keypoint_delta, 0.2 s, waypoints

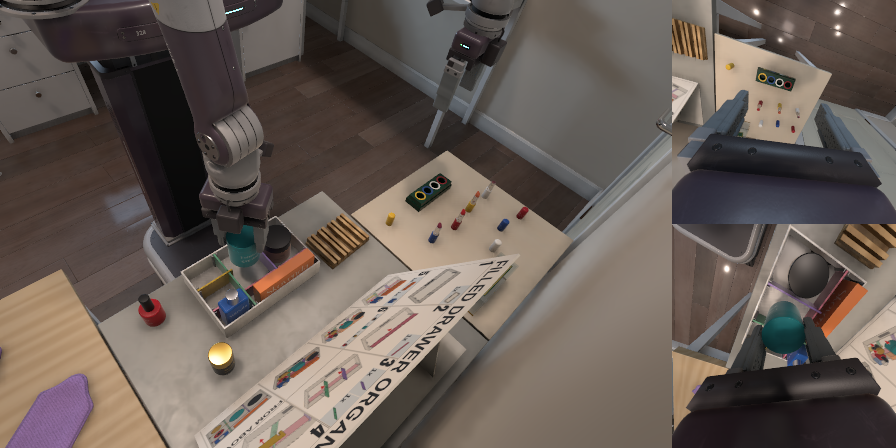R -94 538 369, 0 100 0, 99 0 -15, 53. L 278 398 645, 1 100 0, 65 0 76, 94. Base. Camera 645, 9 79 61, 99 -12 0

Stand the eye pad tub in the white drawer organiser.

R500500499510500500491499503 L500500499500500500498500502 B500501500
